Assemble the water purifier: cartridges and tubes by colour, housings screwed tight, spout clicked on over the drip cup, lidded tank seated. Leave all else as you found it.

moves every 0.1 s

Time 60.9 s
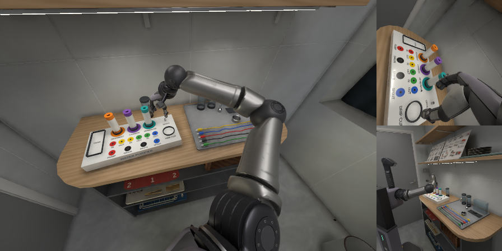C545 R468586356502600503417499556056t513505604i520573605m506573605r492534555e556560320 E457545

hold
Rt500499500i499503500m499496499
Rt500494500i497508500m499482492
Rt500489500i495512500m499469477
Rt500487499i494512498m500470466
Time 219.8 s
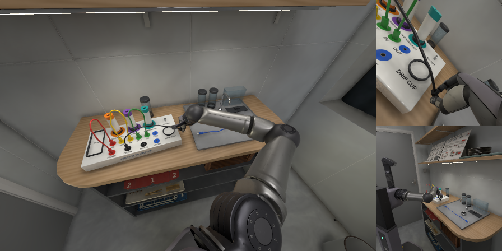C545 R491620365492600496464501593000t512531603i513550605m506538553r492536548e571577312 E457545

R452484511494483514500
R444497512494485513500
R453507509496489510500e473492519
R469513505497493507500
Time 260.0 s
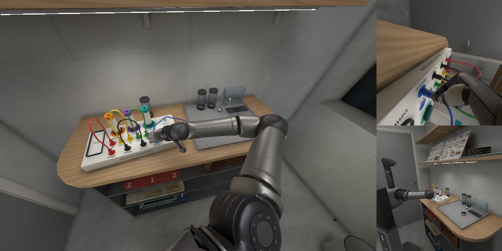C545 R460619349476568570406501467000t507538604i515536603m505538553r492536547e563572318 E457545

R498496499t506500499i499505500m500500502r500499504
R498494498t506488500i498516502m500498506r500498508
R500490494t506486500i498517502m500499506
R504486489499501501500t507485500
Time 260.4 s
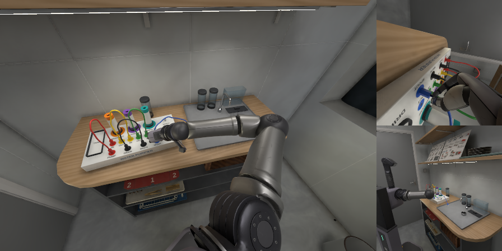C545 R459617349476567570406501467000t511530604i514548604m505536558r492534553e564572317 E457545

R513484485495507502500t502493500i499508501m500500502r500500502
R523483485490514503500t500498500i500503500m500500502
R531487490485523504500i500501500
R536492497482528505500t499501500m500500502
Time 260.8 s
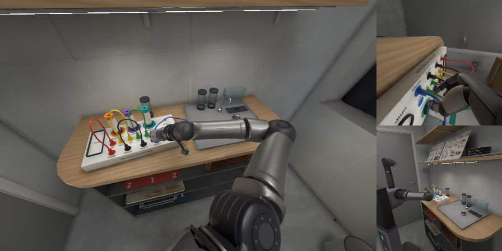C545 R466613345482572567402495479010t513523604i513555605m505537561r492534555e569575313 E457545

R539496502480532506500
R540498506479533506500
R542499508480534506500
R543500510480535506500
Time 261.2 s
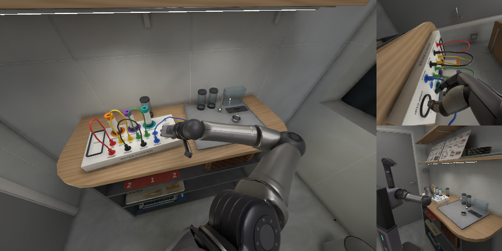C545 R479612346498585552402488516009t513524604i513555605m505536562r492534555e576582307 E457545

R544500514482536505500
R545500517483536505500
R547500522484537504500
R549500526486537503500
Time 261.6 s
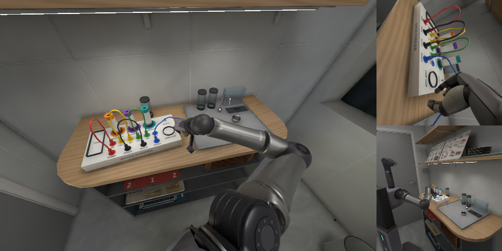C545 R494613350509594533417489555009t513524604i513555605m505536562r492534555e580587301 E457545

R551501534489538500500
R552502539491538498500
R550504544494536496500
R545507543497533495500
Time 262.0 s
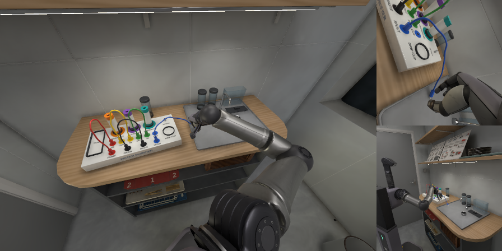C545 R511614361519597515447497585009t513524604i513555605m505536562r492534555e580588300 E457545

R533513534499525495500
R521516522500516496500
R510513511500508498500
hold
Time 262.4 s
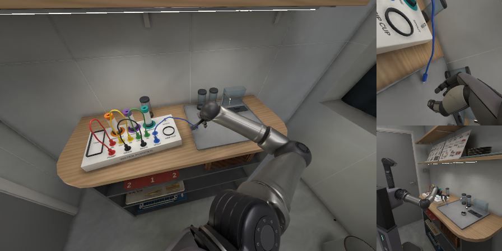C545 R521618370526596509468500595009t513524604i513555605m505536562r492534555e579586302 E457545

R500502501
hold
hold
R492500508499501503500
R485501516498503508500
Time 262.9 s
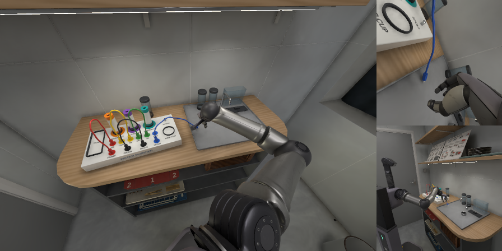C545 R520619371526596508469500595009t513524604i513555605m505536562r492534555e579585303 E457545

R477503528496505513500
R472505533496506516500
R474509529496505514500
R479511520498504510500
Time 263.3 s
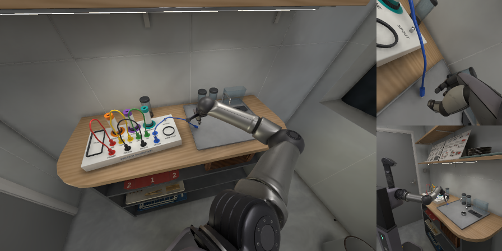C545 R512620380511599503474500597009t513524604i513555605m505536562r492534555e573579309 E457545

R487510510
R493505503500501503500
R498502500500500501500
R499500499
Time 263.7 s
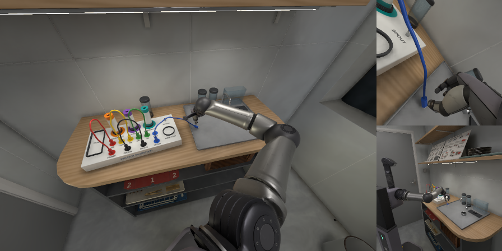C545 R509623383507600502476500597009t513524604i513555605m505536562r492534555e571577312 E457545

hold
hold
R497506498500501499500
R494513497500502499500
R492518496
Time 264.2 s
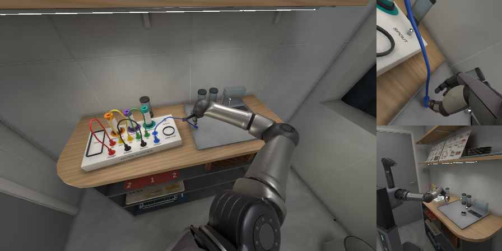C545 R508626382508600501477500597009t513524604i513555605m505536562r492534555e571576312 E457545

R492518497501502499500
R495512497
hold
R499501499500500500500
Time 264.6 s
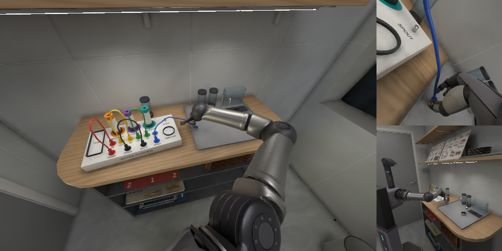C545 R507630382508600502478500598009t513524604i513555605m505536562r492534555e569576313 E457545

Rt500503500i500496500
Rt500504500i500495500
Rt500504500i500495500
Rt500504500i500495500
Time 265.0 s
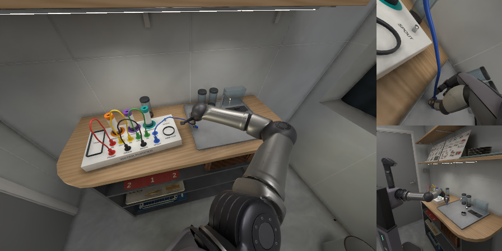C545 R507630382508600502478500598003t513527604i513550606m505536562r492534555e569576313 E457545

Rt500504500i501495500
Rt500504500i501494500
Rt500504500i501494499
Rt500505500i501494499
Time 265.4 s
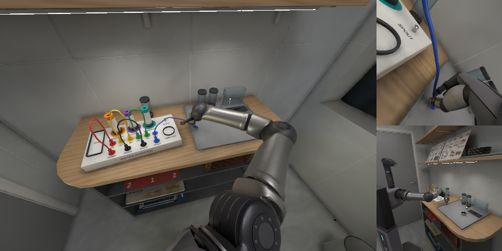C545 R507630382508600502478500598000t513530605i514546606m505536562r492534555e569576313 E457545

Rt500506500i501494499
Rt500507499i501493498
Rt500507499i500496499
Rt501520492i503479491m500500499r500500499
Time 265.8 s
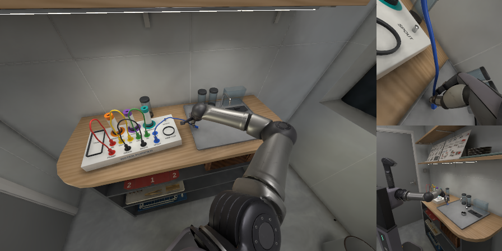C545 R507630382508600502478500598000t513532606i514547606m505537562r492534555e569576313 E457545

Rt505535480i508464478m500500497r500500497
Rt507544467i511455463
Rt507544468m500500497
Ri511456464m500500497r500500498
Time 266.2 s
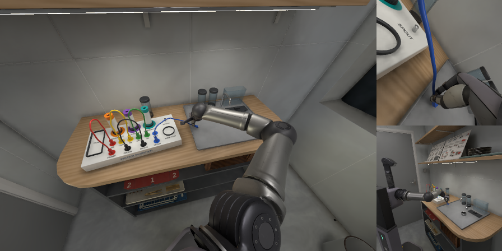C545 R507630382508600502478500598000t513535605i514545606m506537559r492534552e569576313 E457545

Rr500500498
Rm500500497r500500498
Rr500500498
Rm500500498r500500498
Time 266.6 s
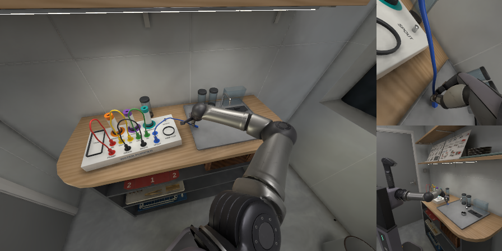C545 R507630382508600502478500598000t513535604i514545606m506537555r492534550e569576313 E457545

Rm500500498r500501498
Rr500501498
Rm500501498
R499497499r500501499
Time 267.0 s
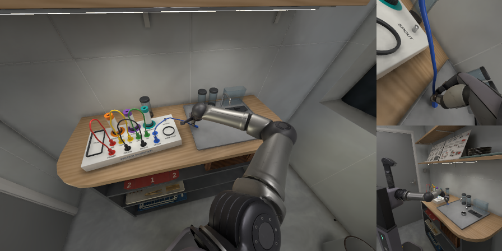C545 R507630382508600502478500598000t513535604i514545606m506537553r492535548e569576313 E457545

R498488498500500501500r500501499
R495477496499499503500
R482469489495495509500
R469465481490490517500
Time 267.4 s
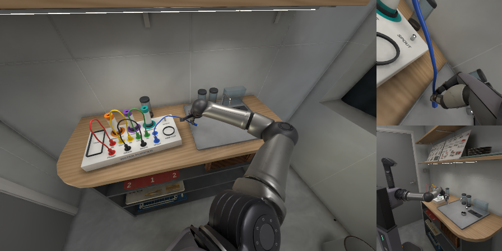C545 R504623380503600499476501597000t513535604i514545606m506538553r492536547e570576313 E457545

R454466472485485525500
R445468467482482530500
R441470465481481533500i511456464
R438471465481480534500
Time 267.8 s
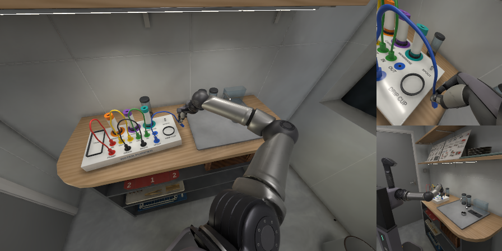C545 R486613369474594478456509589000t513535604i514545606m506538553r492536547e569574313 E457545

R437473466480481534500
R436478470481482533500
R438492484485486526500
R442506499490490519500i511456464
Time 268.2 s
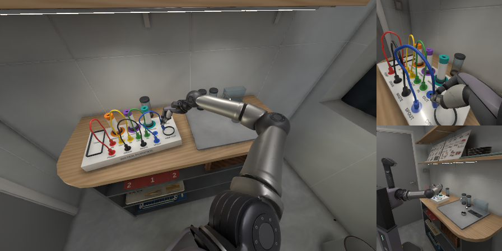C545 R465607360452575454436507577000t513535604i514545606m506538553r492536547e563570317 E457545

R456517508494495511500
R472520509
R486515505
R495508501
